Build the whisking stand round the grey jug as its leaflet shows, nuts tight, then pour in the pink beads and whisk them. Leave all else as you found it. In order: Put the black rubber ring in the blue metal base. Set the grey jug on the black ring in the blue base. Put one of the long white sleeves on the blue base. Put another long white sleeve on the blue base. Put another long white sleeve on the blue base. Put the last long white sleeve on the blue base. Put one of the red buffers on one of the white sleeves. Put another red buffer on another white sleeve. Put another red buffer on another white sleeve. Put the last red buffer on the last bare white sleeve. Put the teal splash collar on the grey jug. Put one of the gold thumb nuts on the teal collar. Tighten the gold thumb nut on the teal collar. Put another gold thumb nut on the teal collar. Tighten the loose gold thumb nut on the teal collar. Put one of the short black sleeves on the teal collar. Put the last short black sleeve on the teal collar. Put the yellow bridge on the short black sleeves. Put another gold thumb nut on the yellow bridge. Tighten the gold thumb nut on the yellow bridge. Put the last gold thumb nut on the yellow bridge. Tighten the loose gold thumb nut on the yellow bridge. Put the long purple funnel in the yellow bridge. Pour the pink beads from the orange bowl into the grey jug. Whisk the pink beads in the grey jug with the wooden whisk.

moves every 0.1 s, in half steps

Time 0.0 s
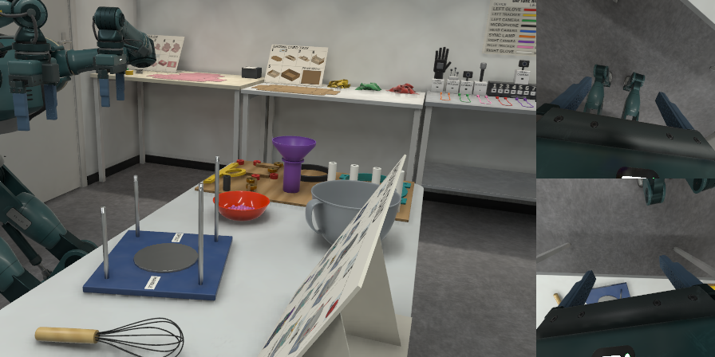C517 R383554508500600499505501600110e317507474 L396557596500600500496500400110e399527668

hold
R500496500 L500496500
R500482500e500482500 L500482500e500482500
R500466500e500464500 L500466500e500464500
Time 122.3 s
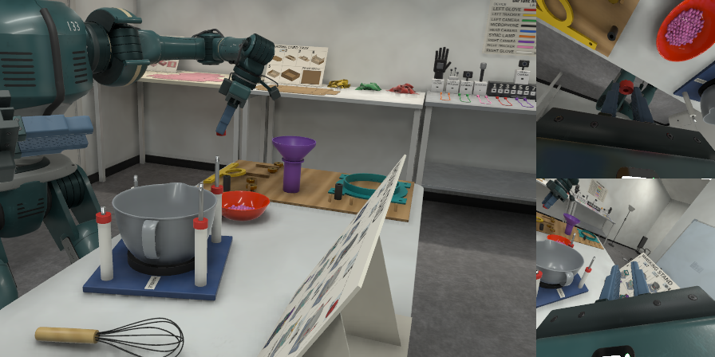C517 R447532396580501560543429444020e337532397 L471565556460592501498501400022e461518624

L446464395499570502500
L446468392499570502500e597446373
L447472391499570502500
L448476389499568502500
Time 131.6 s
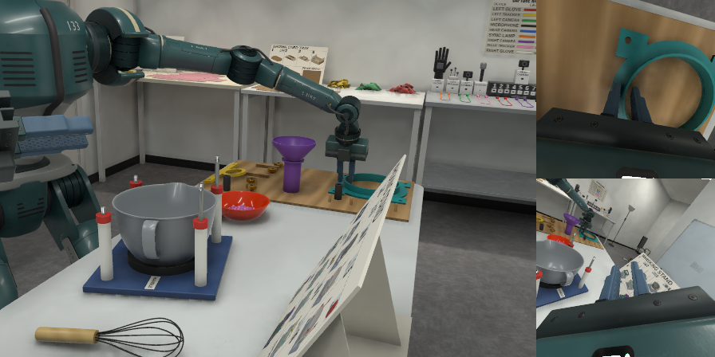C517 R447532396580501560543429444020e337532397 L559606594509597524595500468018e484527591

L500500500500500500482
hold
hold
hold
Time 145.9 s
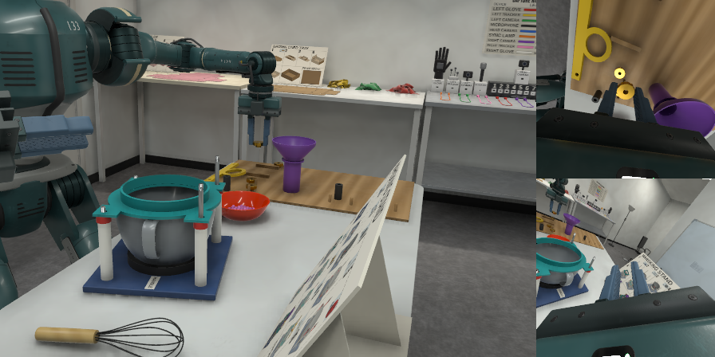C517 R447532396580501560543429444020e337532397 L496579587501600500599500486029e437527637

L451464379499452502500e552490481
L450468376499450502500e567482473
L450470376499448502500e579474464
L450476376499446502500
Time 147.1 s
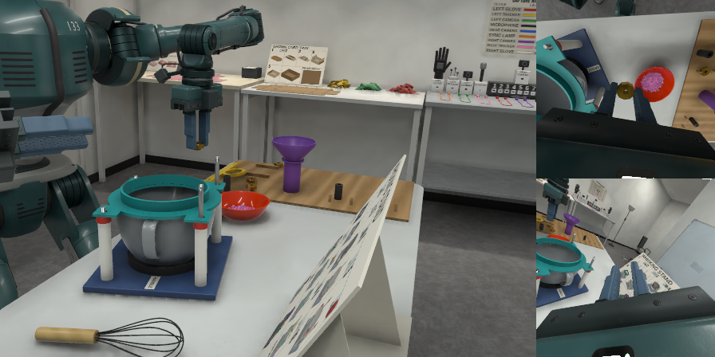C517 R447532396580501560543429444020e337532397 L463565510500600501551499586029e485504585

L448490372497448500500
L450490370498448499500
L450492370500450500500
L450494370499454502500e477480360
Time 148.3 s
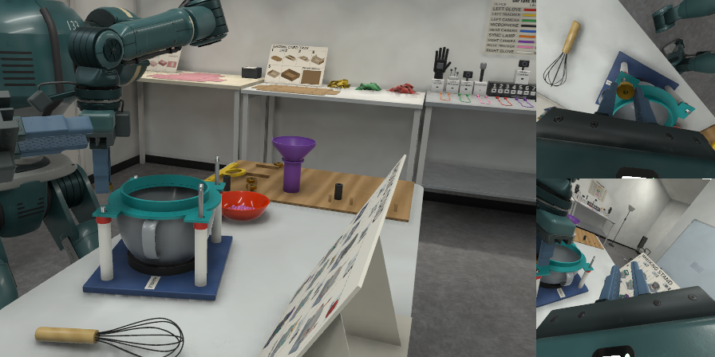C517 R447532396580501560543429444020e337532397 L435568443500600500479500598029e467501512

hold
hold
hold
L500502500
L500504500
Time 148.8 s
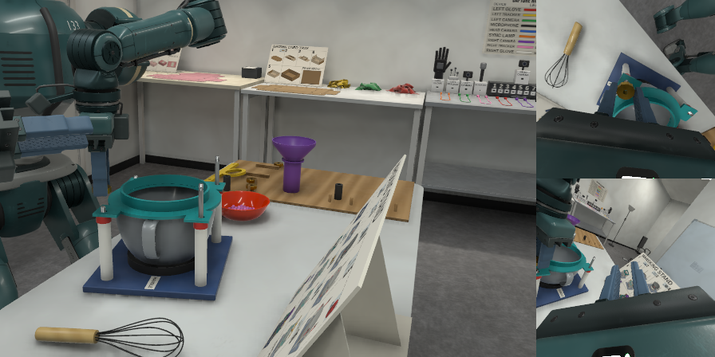C517 R447532396580501560543429444020e337532397 L435568443500600500479500598029e467501511

L500508500
L500510500
L500510500498500499500
L500508503
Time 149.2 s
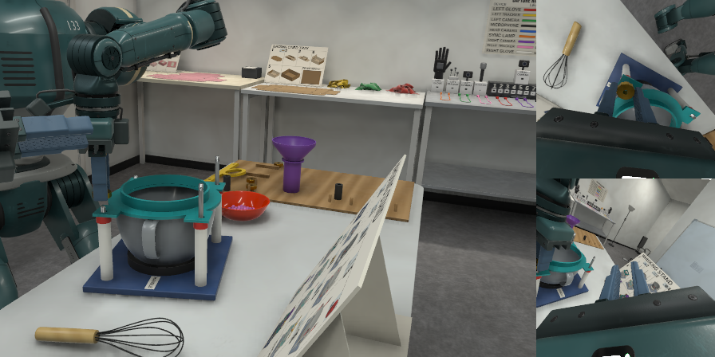C517 R447532396580501560543429444020e337532397 L435570443500600499479501598029e467502511

L500508503
L502508501
L500510500
L500510500
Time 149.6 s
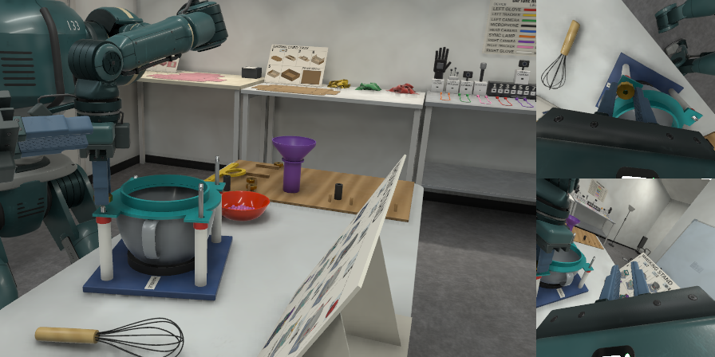C517 R447532396580501560543429444020e337532397 L435572443500600499479501598029e467503511

L500510500
L500510500
L500510500
L500510500
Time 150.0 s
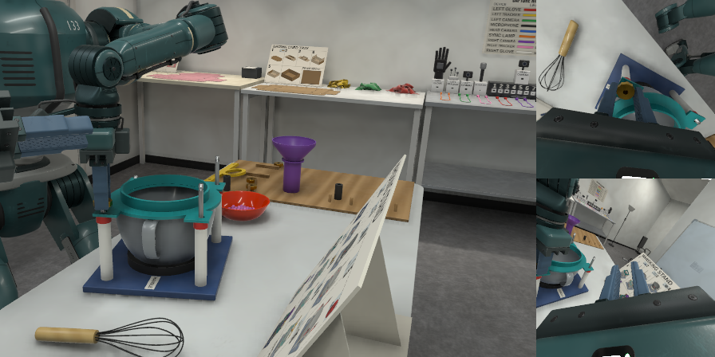C517 R447532396580501560543429444020e337532397 L435574443500600499479501598029e467504511

L500510500
L500500500
hold
hold
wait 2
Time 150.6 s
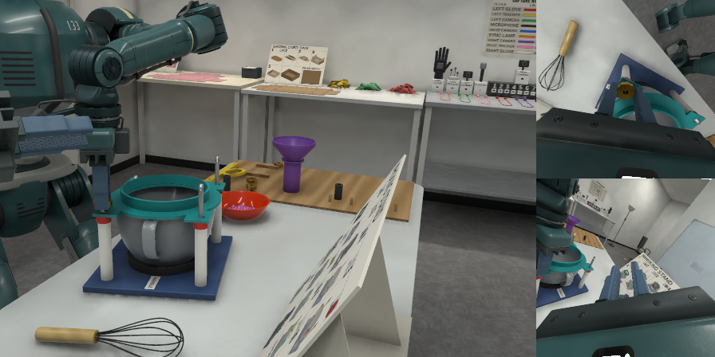C517 R447532396580501560543429444020e337532397 L435574443500600499479501598029e467504511

hold
L500500500500508500500
L500500500498548499500
L502500501498592499500
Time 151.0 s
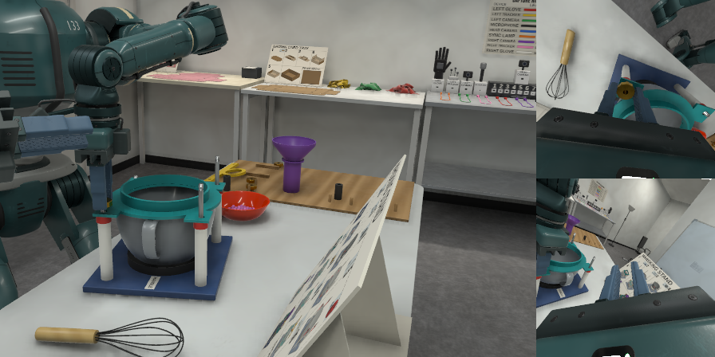C517 R447532396580501560543429444020e337532397 L435574443500600499502501600029e467505511

L502500501498614499500
L502500501498618499500
L502500501498620499500
L502500501498620499500
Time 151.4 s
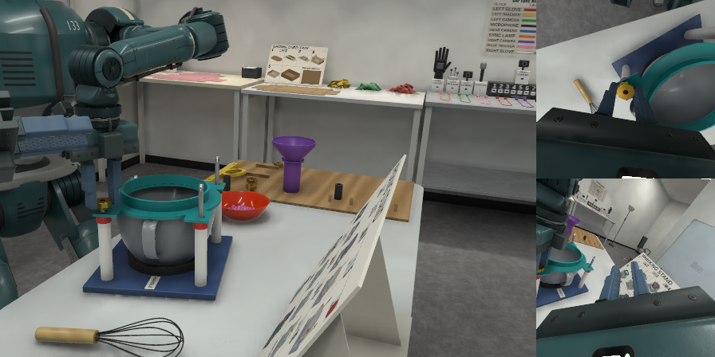C517 R447532396580501560543429444020e337532397 L435574443500600499577501564029e468507511

L503500502498618499500
L503500502498620499500
L503500502498618499500
L503500502498620499500
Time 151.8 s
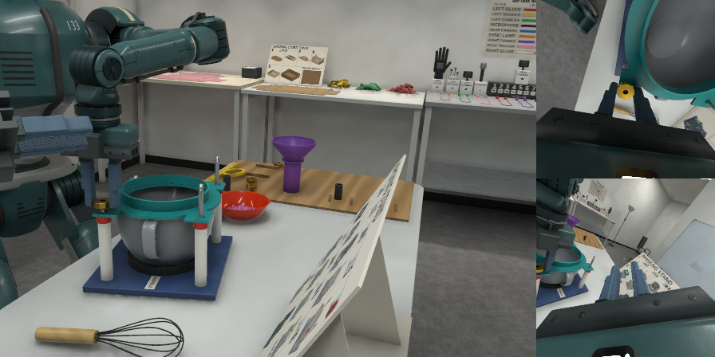C517 R447532396580501560543429444020e337532397 L435574443500600498598500482029e469510511

L504500501498618499500
L504500501500618497500
L504500501500620497500
L504500501500618497500
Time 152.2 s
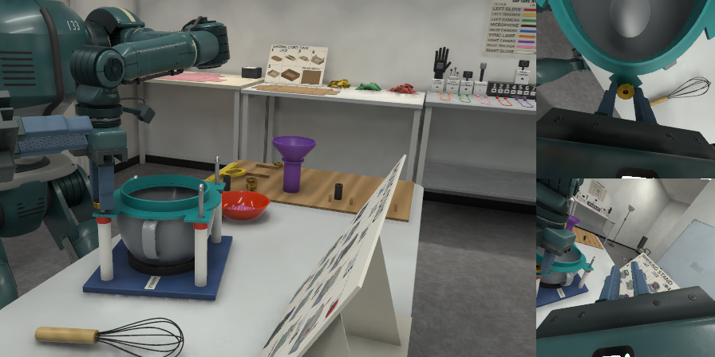C517 R447532396580501560543429444020e337532397 L435574443499600499550500413029e469512511

L504500501498618496500
L506500499497618498500
L506500499497618498500
L506500499497620498500
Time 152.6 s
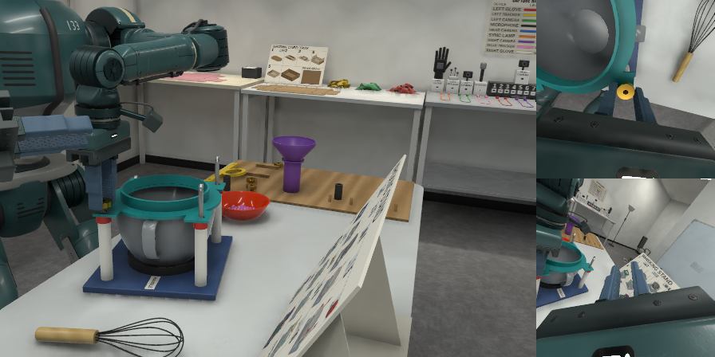C517 R447532396580501560543429444020e337532397 L435574443499600500466499406029e469513511

L506500499497618498500
L504500498497620498500
L504500498498618499500
L504500498498618499500
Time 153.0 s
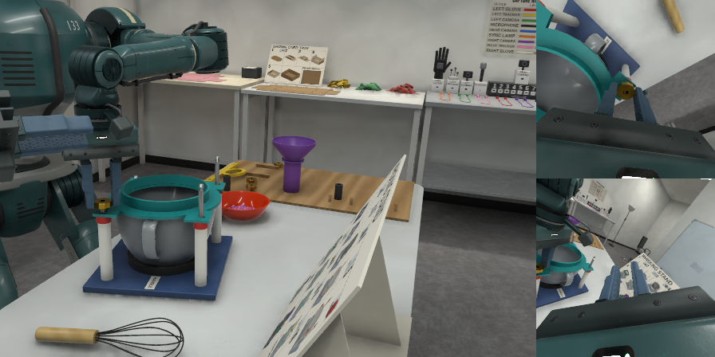C517 R447532396580501560543429444020e337532397 L435574443500600500406500465029e469514511

L504500498498618499500
L503500500498612499500
L503500500498572499500
L503500500498528499500
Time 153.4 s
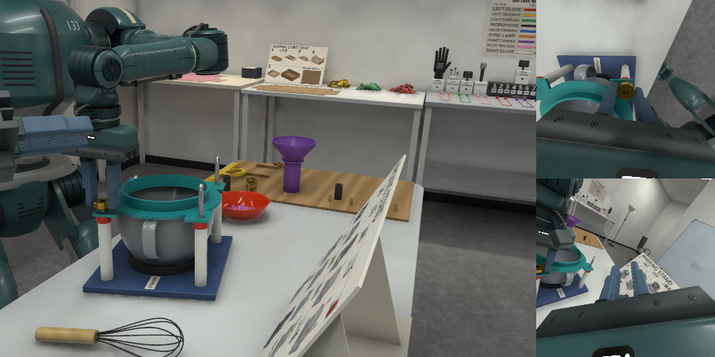C517 R447532396580501560543429444020e337532397 L435574443500600500404500528029e469515511

hold
hold
L504502498500450500515e498490499
L502502497499400502511
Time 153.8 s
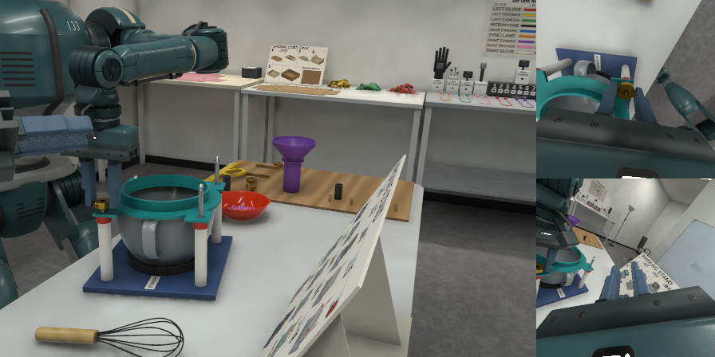C517 R447532396580501560543429444020e337532397 L435574443500600500400500505034e469514511

L502502497499378502500
L500500500500378500500
L502500501500376500500
L500500500500376500500
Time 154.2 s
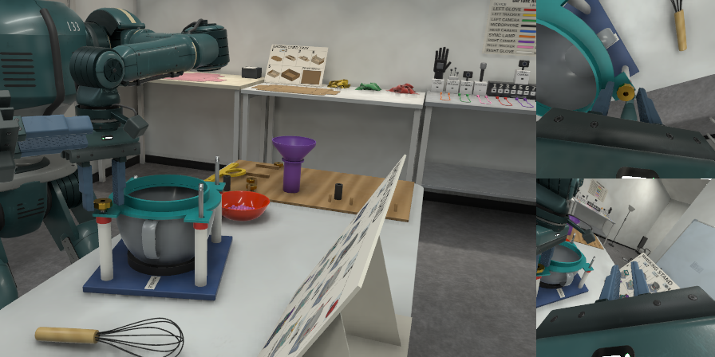C517 R447532396580501560543429444020e337532397 L435574443500600499433499426040e469513511

L500500500500378503500
L500500500500376503500
L502500501502378501500
L500500500500378500500
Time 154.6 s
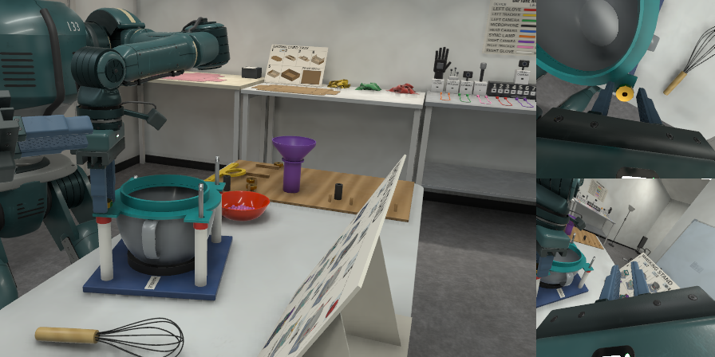C517 R447532396580501560543429444020e337532397 L435574443500600499516499401040e469512511

L498500499500378500500
L500500500500376503500
L500500500500376503500
L502500501502378501500
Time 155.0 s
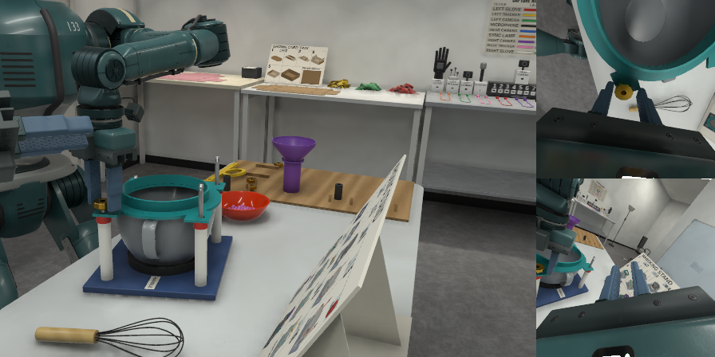C517 R447532396580501560543429444020e337532397 L435574443500600498587500451040e469511511

L500500500502376501500
L500500500502376501500
L498500499500378500500
L500500500500378500500
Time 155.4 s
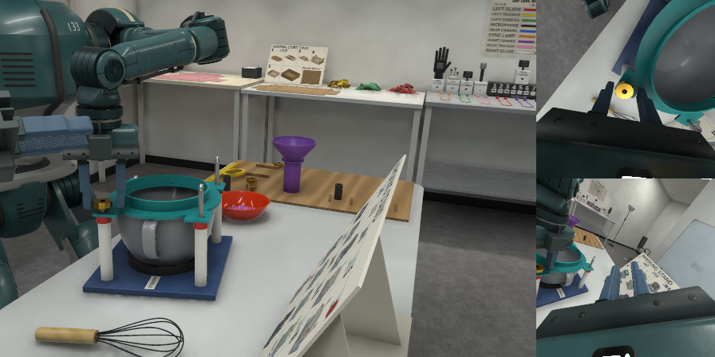C517 R447532396580501560543429444020e337532397 L435574443500600499596501527040e469509511

L500500500500378503500
L500500500500378503500
L500500500502376501500
L499500502502378501500
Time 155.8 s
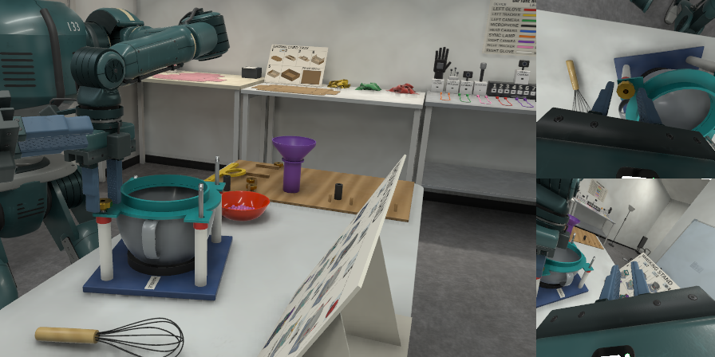C517 R447532396580501560543429444020e337532397 L435574443500600499529501596040e468507511

L500500500502378501500
L500500500502376501500
L498500499502378501500
L500500500502386501500
